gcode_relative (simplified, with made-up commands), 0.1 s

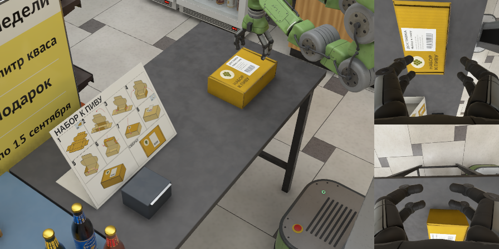R 586 -273 130, 9 0 -100, -100 0 -9, 46, tips 18 -31 130, 18 31 131, -18 31 131, -18 -31 131. L 511 45 206, -2 0 -100, -100 0 2, 93, tips 19 55 146, 18 -55 147, -18 -55 147, -18 55 147. Base. Camera -211 1406 1298, 43 -57 -70, -80 -61 0

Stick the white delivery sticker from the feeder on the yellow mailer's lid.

T2 G91 G1 X1.5 Y-7.2 Z-17.1 A-0.2 B1.7 C0.0 S94.4
